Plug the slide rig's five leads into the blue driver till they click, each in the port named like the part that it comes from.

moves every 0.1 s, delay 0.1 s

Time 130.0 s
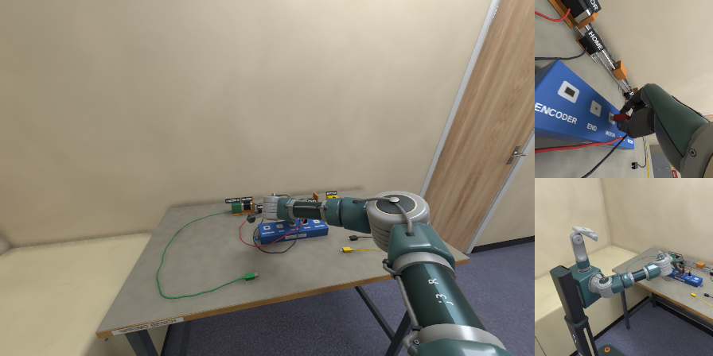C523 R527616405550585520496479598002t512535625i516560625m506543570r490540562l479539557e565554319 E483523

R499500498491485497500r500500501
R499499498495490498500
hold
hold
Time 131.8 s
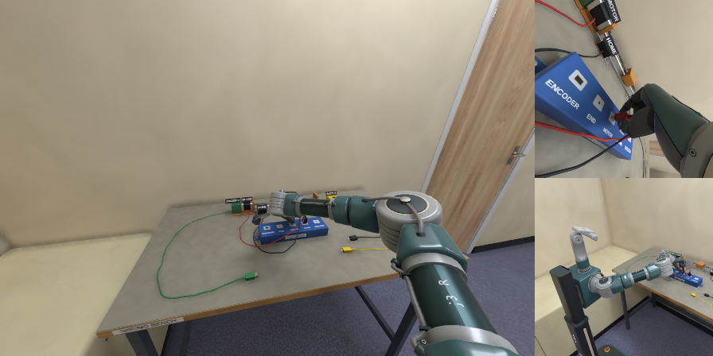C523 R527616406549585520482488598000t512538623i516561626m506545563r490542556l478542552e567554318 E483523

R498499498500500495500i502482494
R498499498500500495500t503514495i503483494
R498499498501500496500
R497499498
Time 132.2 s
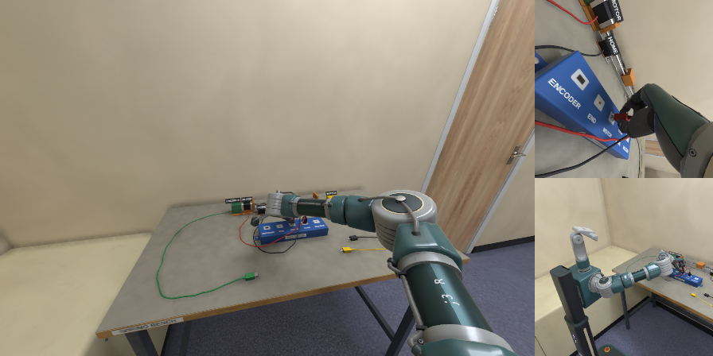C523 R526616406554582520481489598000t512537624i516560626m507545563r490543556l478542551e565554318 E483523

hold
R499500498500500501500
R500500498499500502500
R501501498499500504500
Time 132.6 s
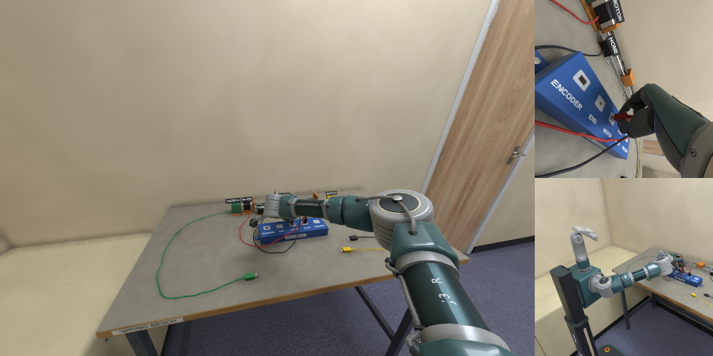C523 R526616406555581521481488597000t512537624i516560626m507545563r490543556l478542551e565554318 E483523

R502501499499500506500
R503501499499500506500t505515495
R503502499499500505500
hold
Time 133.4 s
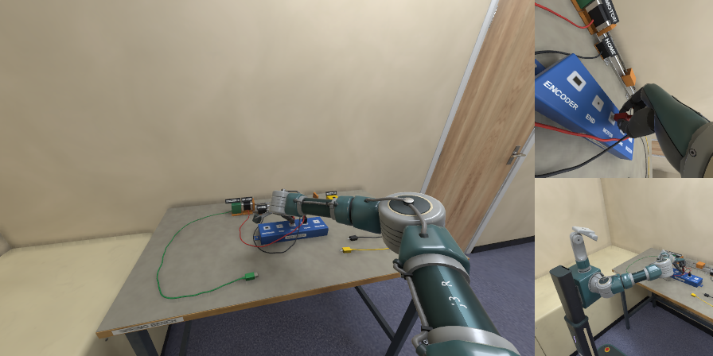C523 R527616406547586519483488598000t512537624i516560626m507545563r490543556l478542551e568555318 E483523

R499501499500506500500
R499501499500507500500
R499501499500507500500
R499501499500506500500
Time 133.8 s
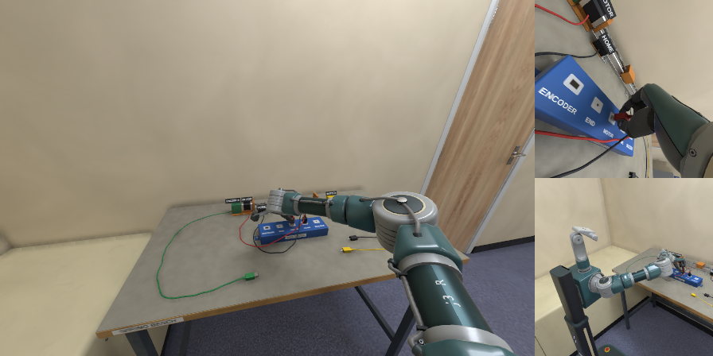C523 R527616406548587515491488599000t512537624i516560626m507545563r490543556l478542551e565555319 E483523

R500502499500504500500
hold
R501503498500499500500
R501503498500498500500
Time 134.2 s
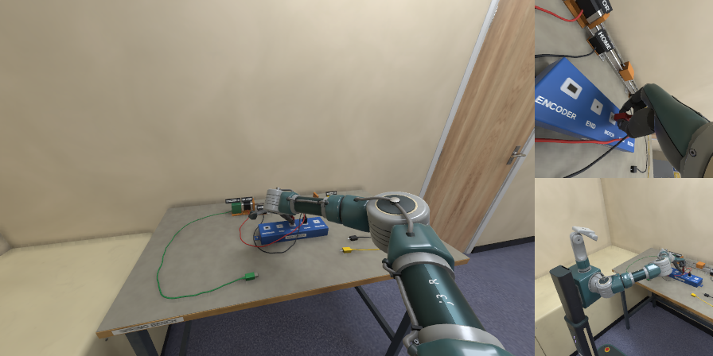C523 R527616406548587513496488599000t512537624i516560626m507545563r490543556l478542551e564556319 E483523

hold
R500502499499499499500
hold
hold
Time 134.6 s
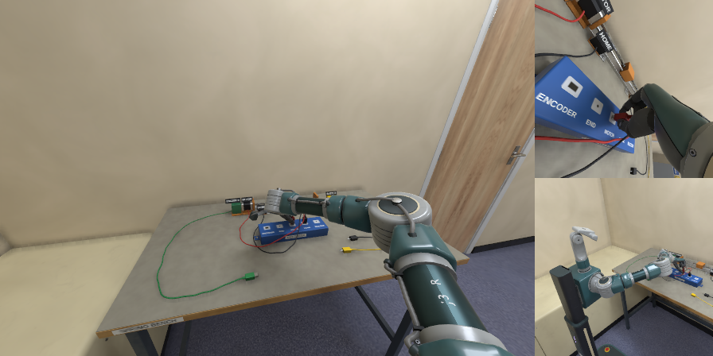C523 R527616406549586514493488599000t512537624i516560626m507545563r490543556l478542551e564556319 E483523

R501502498
hold
Rt505518493i503480492
R501502498501500501500t506526489i504472487
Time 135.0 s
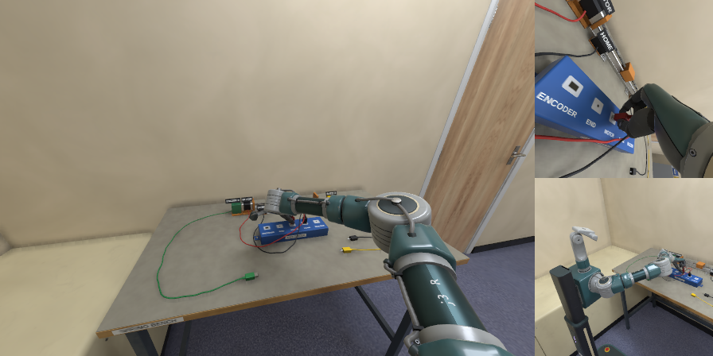C523 R527616406549586514493488599000t512537624i517560626m507545563r490543556l478542551e564556319 E483523

R501502497502500501500t506527488i504471486
R501503496503500500500t506527488
R502505496503500500500
R502506496503501501500
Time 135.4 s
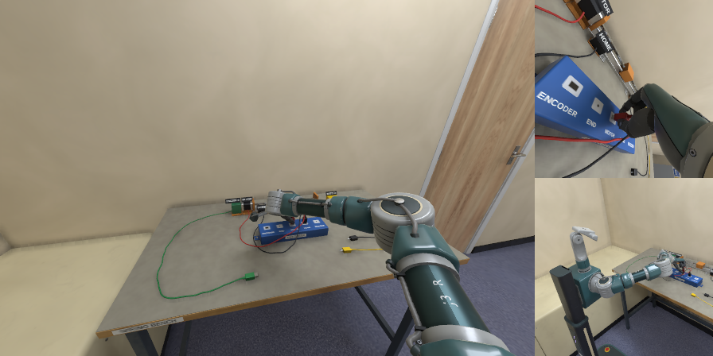C523 R527617406548586517493484599000t512538623i517560626m507545563r490543556l478542551e566556318 E483523

R502508497502501501500
R503509497502500500500
R503510496502500500500
R503510497
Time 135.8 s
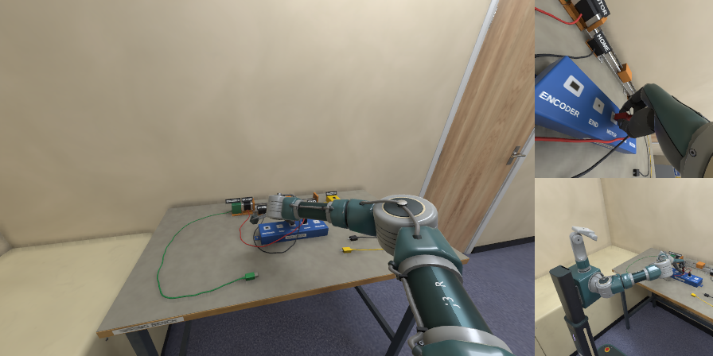C523 R527617406547586521493480598000t511538623i516560626m507545563r490543556l478542551e568557318 E483523

hold
hold
hold
hold
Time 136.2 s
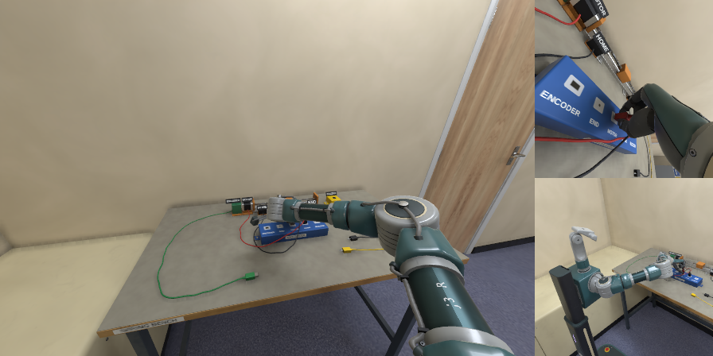C523 R527618406547586522493478597000t511539623i516560626m507545563r490543556l478542551e568557319 E483523

R502511498t508530485i506467483
R503513498t508531484i506466482
R503514498
R503513498
R503515497
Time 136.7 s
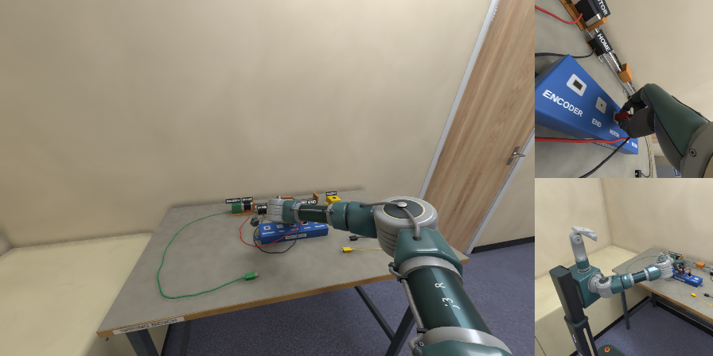C523 R527619406547586522493478597000t510539623i516560626m507545563r490543556l478542551e567558319 E483523

R503516498
R503516498
hold
hold
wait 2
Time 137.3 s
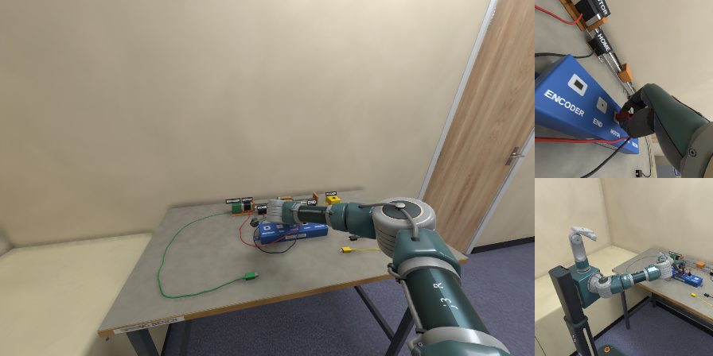C523 R527619407547586523494478597000t509540622i516561626m507545563r490543556l478542551e567558320 E483523

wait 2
R502507499496500499500e497498501
R500501500494500499500
R499500499
Rt508530486
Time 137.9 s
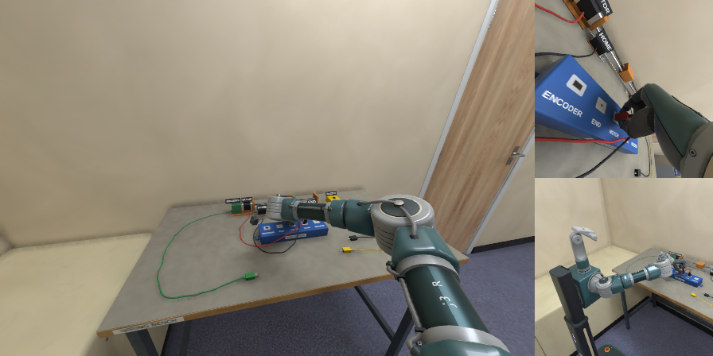C523 R527619406547586518494483598000t510539623i516560626m507545563r490543556l478542551e566557319 E483523

R500501498t507520492i504475489m500500502r500499502l500499501
R500501499t505501499i501493497m500500505r500498506l501499502
Rt504488501i498506499m500498508l501498507
Rt504486501i498509500m500499509
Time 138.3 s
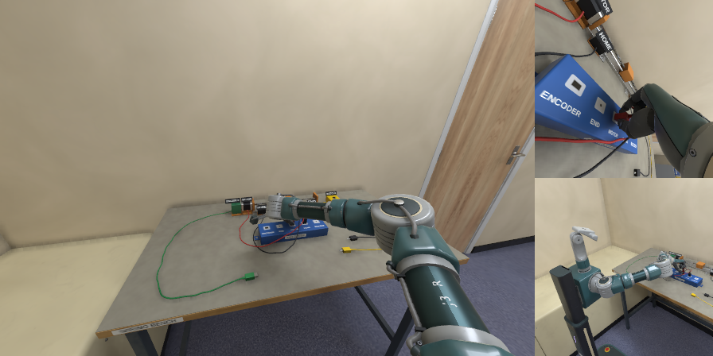C523 R527619406547586518494483598001t512537623i517561625m507544566r490541560l478541553e566557319 E483523

Rt503487501i498509500r500500502
Rt501494501i500504501m500500502r500500503l500499502
Rm500500501r500500503
Ri500499500r500500504l500500501
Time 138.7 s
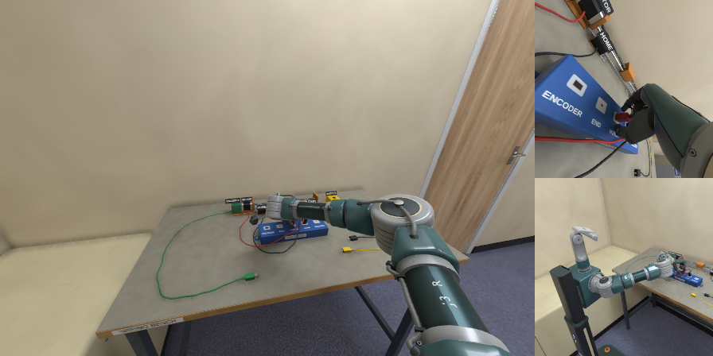C523 R527619406547586518493483598016t515525624i515569626m507543573r490541564l479539559e566557319 E483523

Rr500500504
Rr500500504
R500500500
Rr500500501
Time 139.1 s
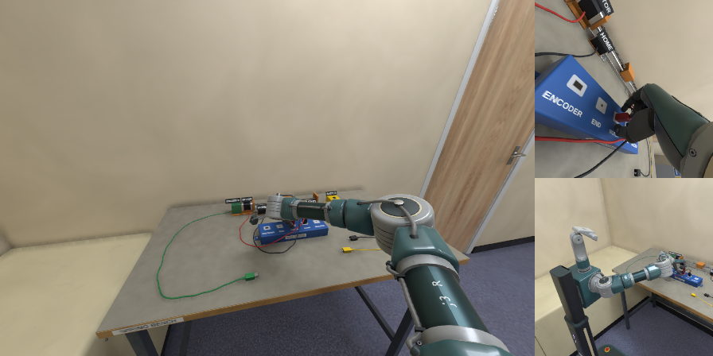C523 R527619406547586518493483598016t515525624i515569625m507543574r490540568l478539559e566557319 E483523

R499498499
R497495498r500500499
R495490498t501500500
R494484497t500501500r500500498
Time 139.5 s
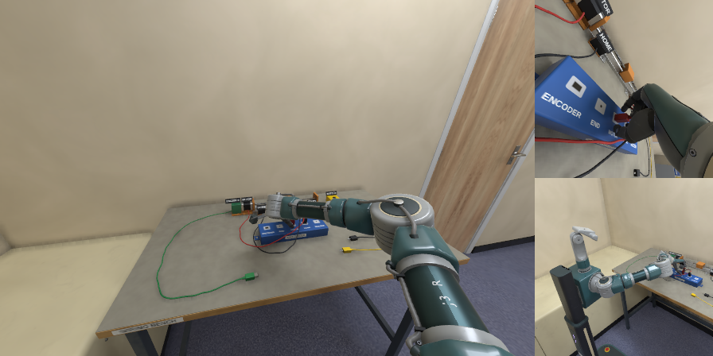C523 R526618406547586518494483598017t515524625i515569625m507543574r490540568l478539559e565556318 E483523

R493477494
R493472492
R494468491501500500500e501484497
R496466490502500500500
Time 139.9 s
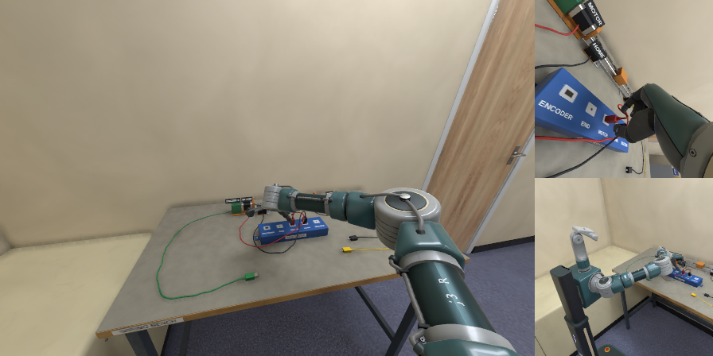C523 R523606403547586519493482598016t515525625i515569625m507543574r490540567l478539559e566551317 E483523

R498467489
R499472490501500500500
R500479493501500500500
R500486494
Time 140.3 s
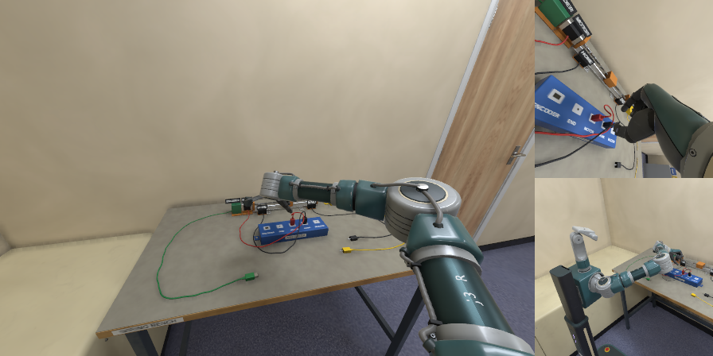C523 R523594400547586521493480598016t515525625i515569625m507543574r490540567l478539559e568546315 E483523

R499493496
R499497498
hold
hold
R500499499501500500500 B499500499
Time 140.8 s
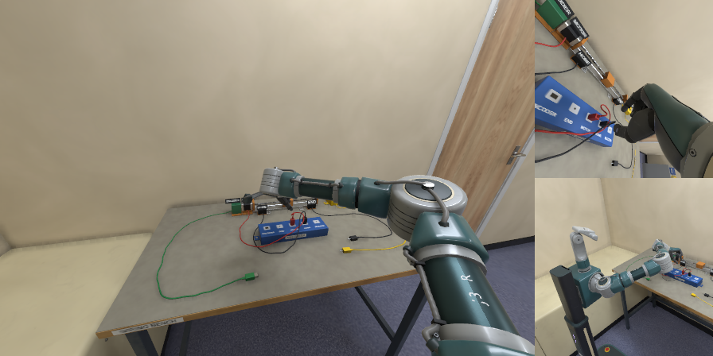C523 R523593399547586520493480598016t515525625i515569625m507543574r490540567l478539559e569545315 E483523

B494503489
B484507472
R500498496 B475511454
B469513445
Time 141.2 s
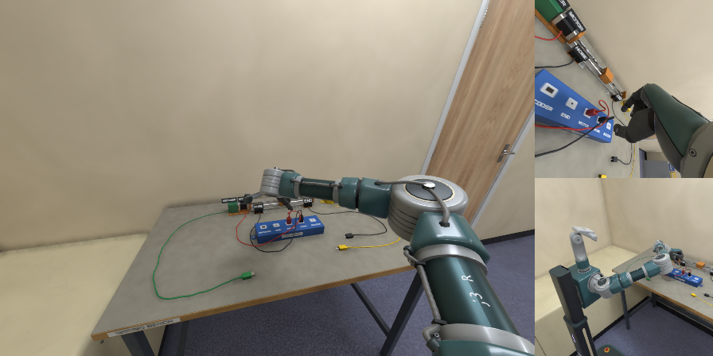C524 R523593398547586521493480598016t515525625i515569625m507543574r490540567l478539559e572545310 E483523

B470514446
B475511457
B486507474
hold
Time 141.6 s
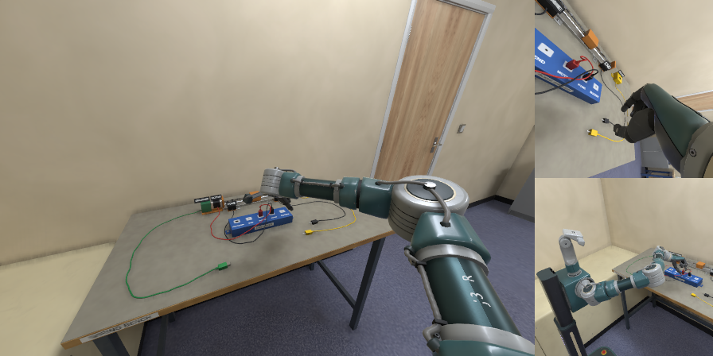C523 R523592400547586521493479598016t515525625i515569625m507543574r490540567l478539559e569546316 E483523

hold
hold
hold
hold
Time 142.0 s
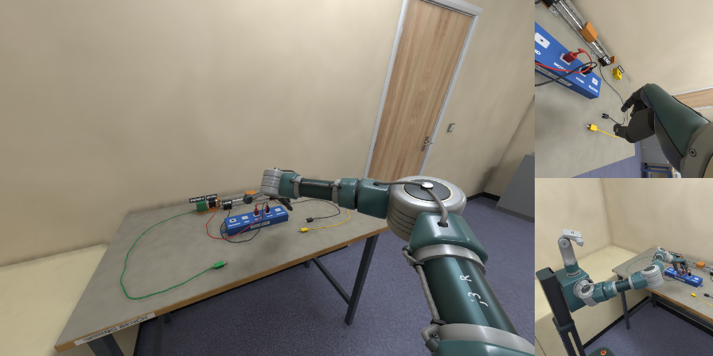C523 R523593399547586521493480598016t515525625i515569625m507543574r490540567l478539559e569545315 E483523

hold
hold
hold
R495500496
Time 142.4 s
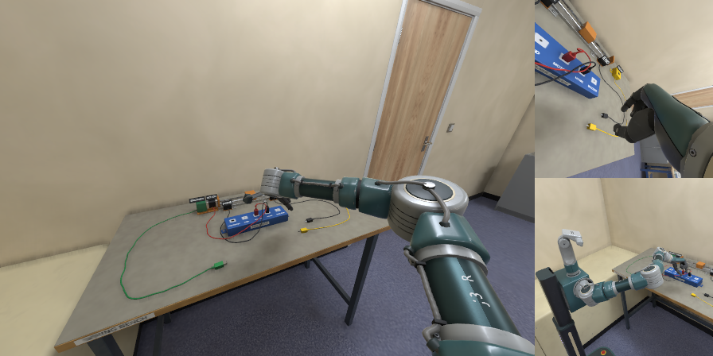C523 R523593399547586521493480598016t515525625i515569625m507543574r490540567l478539559e569545315 E483523

R489501492500498499500
R479503487499497498500
R472506483498496497500
R463508479498495496500
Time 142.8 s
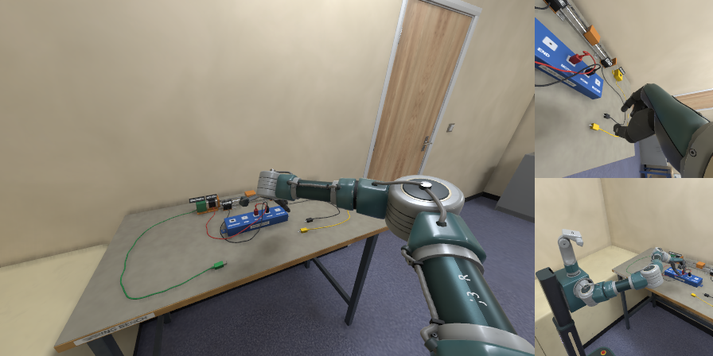C523 R517594396548585522490481598016t515525625i515569625m507543574r490540567l478539559e565545316 E483523

R456509475498494496500
R452510472497494496500e469500506
R451511470497493495500e465501506
R450511470497493495500e464500505
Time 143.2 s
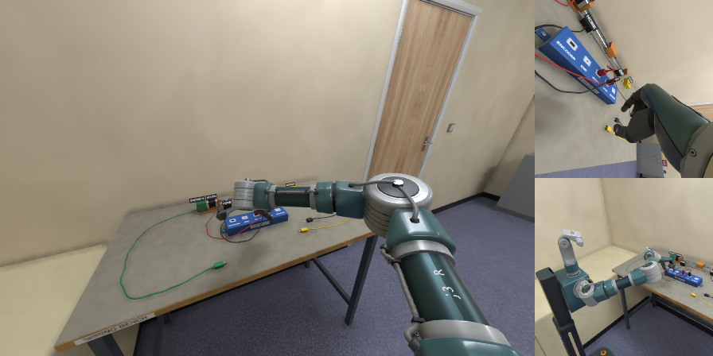C523 R498597386551583523480485597016t515525625i515569625m507543574r490540567l478539559e553544319 E483523

R450511471497493495500
R450512471497493495500
R450511471497493496500
R452512472497493496500e458504499
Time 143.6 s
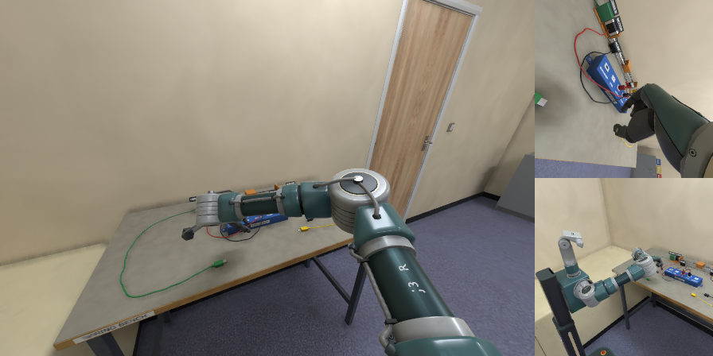C523 R477601374554580525469491595016t515525625i515569625m507543574r490540567l478539559e536545321 E483523

R455513473497494496500
R462515477498494496500
R470517482498495497500
R480517488498496497500
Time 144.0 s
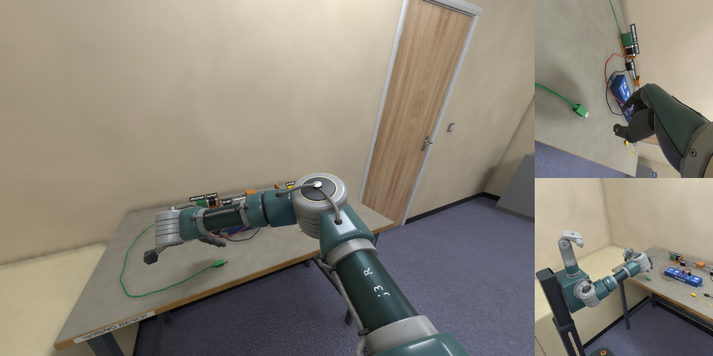C523 R460607364557578527460497592016t515525625i515569625m507543574r490540567l478539559e522548320 E483523

R488515492499497498500
R495513495500498499500
R498509498500498500500
hold
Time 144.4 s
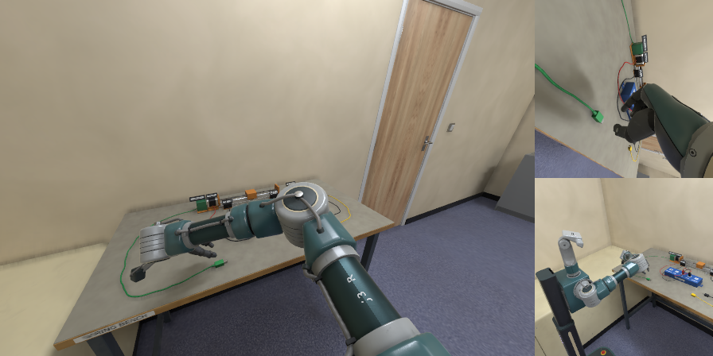C523 R455614361558576528457500590016t515525625i515569625m507543574r490540567l478539559e518552320 E483523

R500501499
hold
hold
hold
R501505499
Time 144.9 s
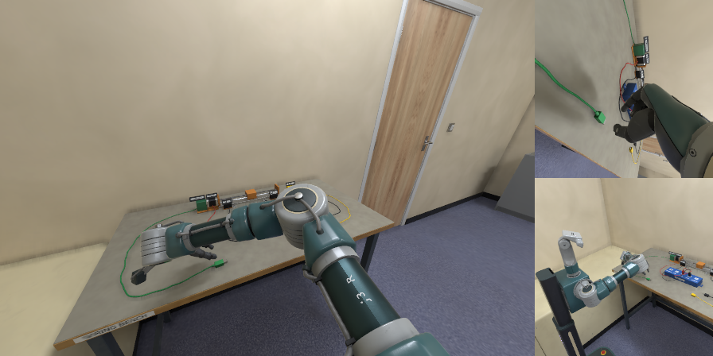C523 R455614361557577529456500590016t515525625i515569625m507543574r490540567l478539559e518552320 E483523

R502510499e497502500
R503517499e498507501
R504521499e499512502
R505523500
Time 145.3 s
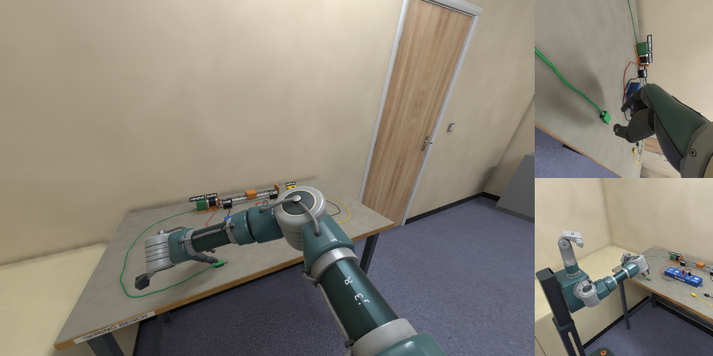C523 R457622361558577529456500590016t515525625i515569625m507543574r490540567l478539559e518555320 E483523

R503519500
R501513500
R501509499500500499500
hold
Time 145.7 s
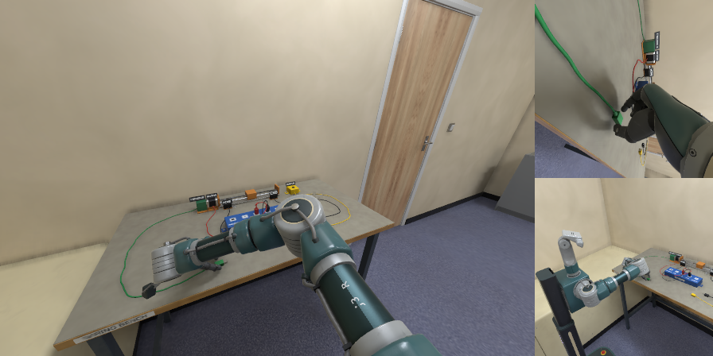C523 R458628362558576528456500590016t515525625i515569625m507543574r490540567l478539559e518559321 E483523

R500500499500500500500
R499499499
hold
hold
hold
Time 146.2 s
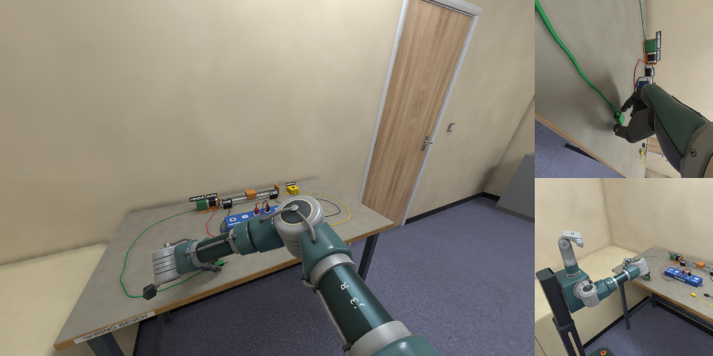C523 R458628362558577528456500590016t515525625i515569625m507543574r490540567l478539559e518559321 E483523

Rt500505500i500495500
hold
Rt499505500i500495500
Rt499505500i500495500
Rt500504500i501495500
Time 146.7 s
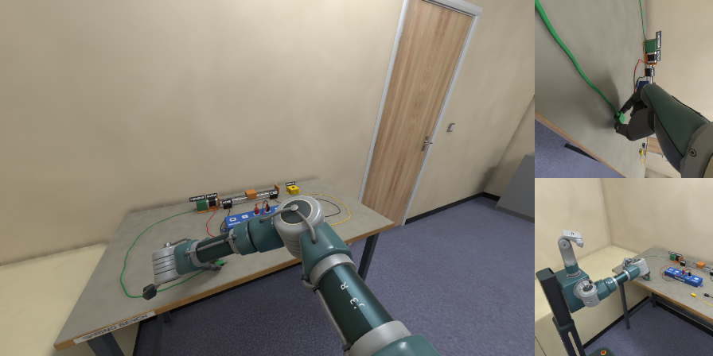C523 R458628362558577528456500590007t515531625i515563626m507543574r490540567l478539559e518559321 E483523

Rt500505500i500495500
Rt501507498i501493498r500500499
Rt502520492i503480492m500500497r500500497l501500498
Rt504531485i506469484
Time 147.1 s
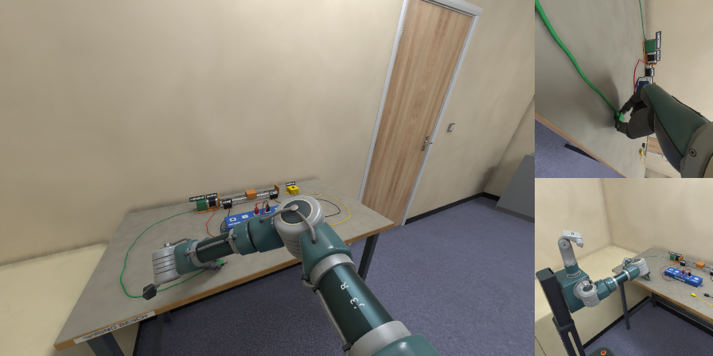C523 R458628362558577528456500590004t515533624i515561626m507543573r490540565l479539559e518559321 E483523

Rt504534484i506468483m500500497r500500497l501500497
Rt504534484i506468483m500500497r500500497
Ri506468483m500500497r500500497l500500498
Rm500500497r500500497l500500498
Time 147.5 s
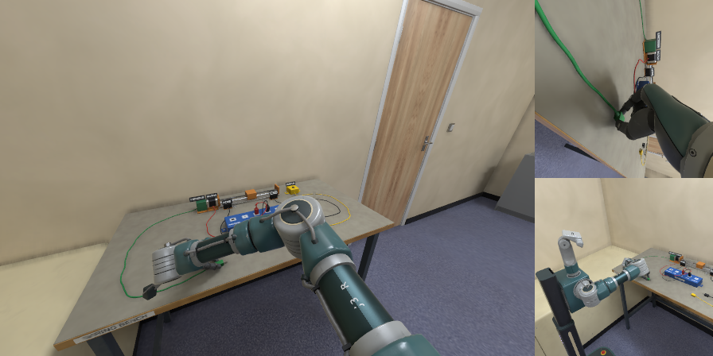C523 R458628362558577528456500590003t515534624i517560625m507544570r490540562l479539556e518559321 E483523

Rm500500497r500500497l500500498
hold
Rm500500497r500501497l500501498
R500499499
R500494499501501501500
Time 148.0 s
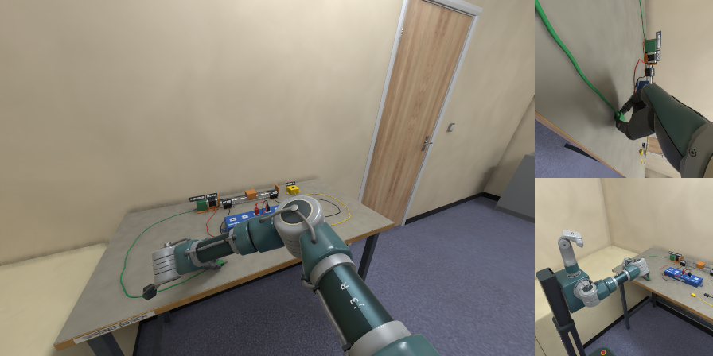C523 R458628362558577528456500590003t514534624i516560625m507544565r490541558l479540552e518559321 E483523

R500488499501502503500t506533484m500501498r499501499l500501499
R501480500502505506500
R502474502504508509500
R504472506506512514500r500501499l500501499e512489501
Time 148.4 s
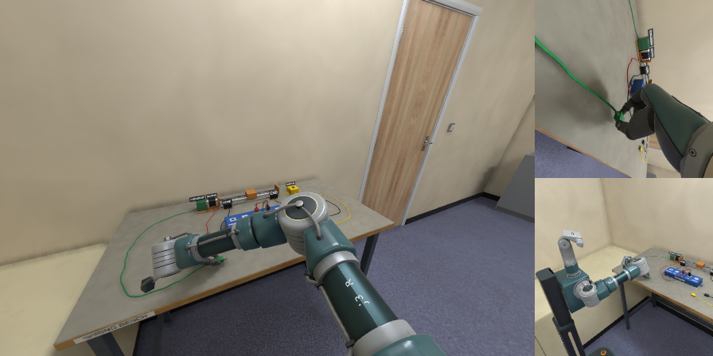C523 R458621362553580527463493593004t515534624i516560625m507545563r490542557l478541552e521556321 E483523

R506473509507514518500e514489501
R509476513508517521500e517494502
R511480515509519522500e518502503
R511482516509519523500e517504503
